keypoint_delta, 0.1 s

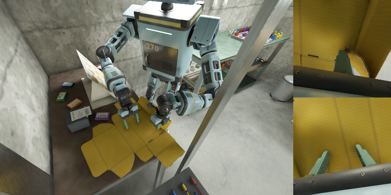R -79 702 494, 19 95 -25, -80 0 -60, 70. L 81 686 462, -8 100 2, 80 5 59, 0. Base. Camera 719, 1 69 72, 100 -2 0

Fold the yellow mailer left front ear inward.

R503514501498499498505501503 L471497479495499510495500510 B500500500
